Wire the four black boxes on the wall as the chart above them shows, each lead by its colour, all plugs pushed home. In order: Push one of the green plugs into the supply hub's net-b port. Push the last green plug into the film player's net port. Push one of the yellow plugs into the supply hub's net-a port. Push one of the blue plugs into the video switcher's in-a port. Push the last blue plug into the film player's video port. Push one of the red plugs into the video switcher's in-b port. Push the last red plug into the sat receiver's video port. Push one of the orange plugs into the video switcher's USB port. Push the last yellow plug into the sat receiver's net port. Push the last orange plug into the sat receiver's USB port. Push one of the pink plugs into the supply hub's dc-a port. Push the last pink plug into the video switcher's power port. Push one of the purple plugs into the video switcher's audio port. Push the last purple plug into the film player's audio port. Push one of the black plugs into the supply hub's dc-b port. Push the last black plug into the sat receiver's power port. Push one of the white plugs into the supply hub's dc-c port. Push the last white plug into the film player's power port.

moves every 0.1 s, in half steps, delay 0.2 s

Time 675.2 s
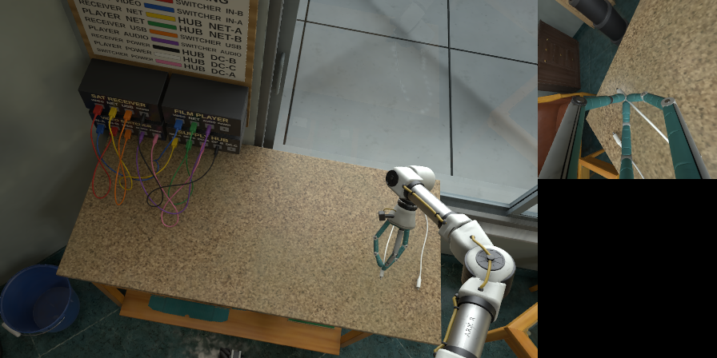C564 R616833344483573433514569571005t500487699i507501698m493501699e639734313

R447454495506456503500
R447454495507456501500e482462514
R446454494509456502500
R447454493509456502500
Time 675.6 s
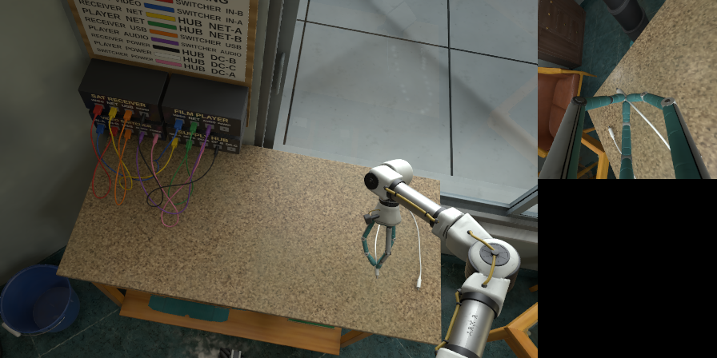C564 R608825344500576435493565576005t500487699i507501698m493501699e638727314

R447454493509456502500
R447456493510456501500
R447454493511456502500
R450456490511456502500
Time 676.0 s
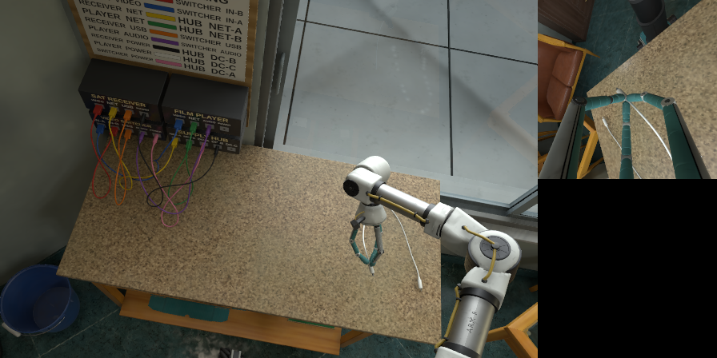C564 R600818343516579441472561574005t500487699i507501698m493501699e635721316

R451456491511456502500
R451456491511458502500e482460508
R450456492513458501500e485460505
R451456491514458499500e486462503
